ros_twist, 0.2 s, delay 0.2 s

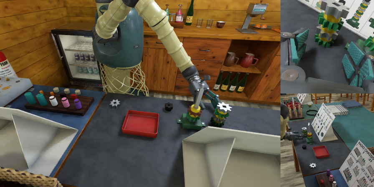R 940 -169 40, 84 -41 -35, -44 -90 0, 82. Camera 1096 -759 500, -60 53 -60, 66 75 0

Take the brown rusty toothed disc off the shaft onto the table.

twist: {linear: {x: -0.073, y: -0.133, z: 0.146}, angular: {x: 0.20, y: 0.24, z: -0.90}}
gripper: {position: 0.082}
